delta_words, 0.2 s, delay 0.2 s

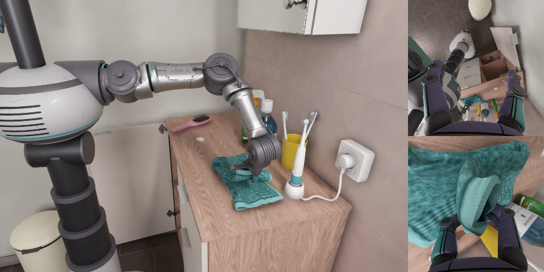R 129 418 614, -5 80 60, -27 -59 76, 2, tips 0 -3 93, 8 9 96, -8 11 97. L -575 27 827, 0 100 0, 25 0 97, 83, tips 0 50 96, 8 -49 97, -8 -49 97. Camera 1290, 0 43 90, 100 1 0

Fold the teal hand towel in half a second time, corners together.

R right 2 down 6 near 7 tipaway 2 ccw 1 tipleft 1 close 2t500510495i500488494m500485493 L right 0
